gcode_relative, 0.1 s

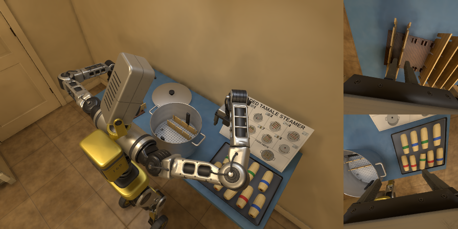R 377 -338 353, 0 0 -100, 0 -100 0, 110. L 351 517 98, 0 0 -100, -17 -99 0, 20. Base. Camera -181 -513 1109, 47 43 -77, 66 -75 -2

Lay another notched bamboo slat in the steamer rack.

T2 G91 G1 X-0.1 Y0.1 Z-3.8
